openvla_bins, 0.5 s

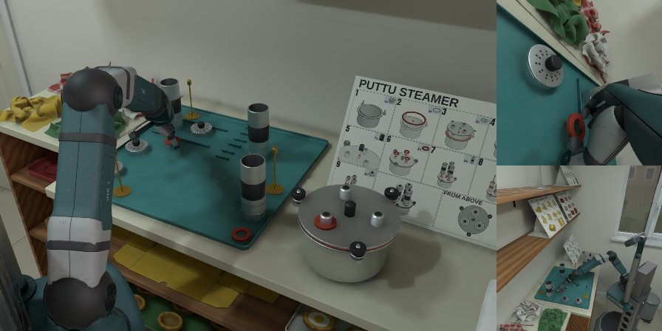R -209 -67 1478, 37 68 63, -34 -54 77, 21, tips 16 21 106, 17 71 108, 6 44 70. Base. Camera 781, -2 -83 -56

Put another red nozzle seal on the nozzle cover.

128 121 123 128 128 128 51 128 128 128 128 128 128 128 128 128 128 128 128
